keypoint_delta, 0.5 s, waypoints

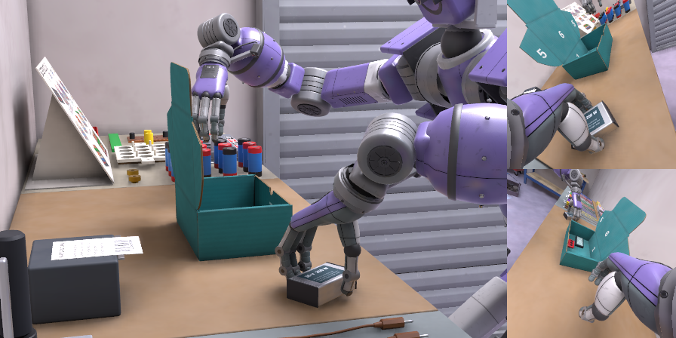R -79 238 1479, 0 100 0, -19 0 -98, 53, tips 15 12 124, 22 80 125, 4 81 125, -13 81 122. L 94 357 954, 0 100 0, 74 0 -67, 55, tips 15 -12 124, 21 -82 126, 4 -82 125, -13 -82 122. Base. Camera 1197, 0 21 98, 100 1 0

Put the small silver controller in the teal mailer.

R500500500499500496501500504t500500500i500500500m500499500r500500500 L500500500484500514516500486t500486499i500508499m500504499r501508500 B500500500
